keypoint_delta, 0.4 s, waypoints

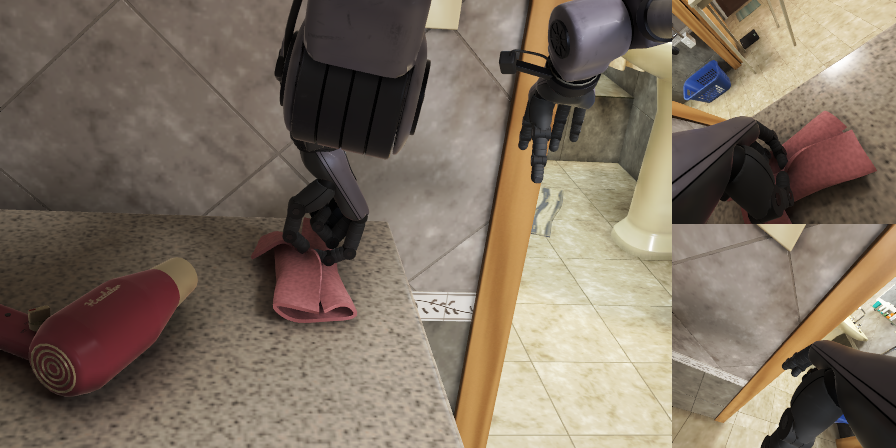R 300 400 1051, 0 100 0, 14 0 99, 96, tips 15 -12 123, 26 105 124, 5 106 125, -16 106 122, -40 102 103. L 1 475 870, -46 88 -9, -86 -47 -18, 0, tips 15 -40 108, 22 -56 109, 5 -45 63, -12 -43 56, -28 -40 51. Camera 506, 4 44 90, 100 -8 0

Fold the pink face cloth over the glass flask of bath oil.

R500500500 L460480498530518507541515509t501495498i500505498m500500500r500501501l500500500
